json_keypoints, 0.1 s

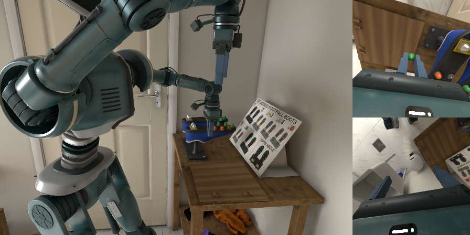R 413 52 487, 0 0 -100, 0 100 0, 110. L 350 393 175, 1 -1 -100, -39 92 -1, 17. Base. Camera 475 -613 583, -26 91 -32, 96 28 2
{"right": {"points": [413.3, 52.3, 607.1, 413.2, -12.7, 487.1, 413.2, 117.3, 487.1]}, "left": {"points": [349.6, 394.1, 295.3, 343.1, 410.3, 175.2, 357.4, 376.5, 175.4]}, "base": [0.0, 0.0, 0.000]}

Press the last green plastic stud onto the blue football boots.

{"right": {"points": [413.1, 52.5, 607.0, 413.1, -12.5, 487.0, 413.1, 117.5, 487.0]}, "left": {"points": [345.0, 442.1, 313.7, 341.7, 451.0, 193.6, 349.5, 432.6, 193.7]}, "base": [-0.1, -0.1, 0.000]}
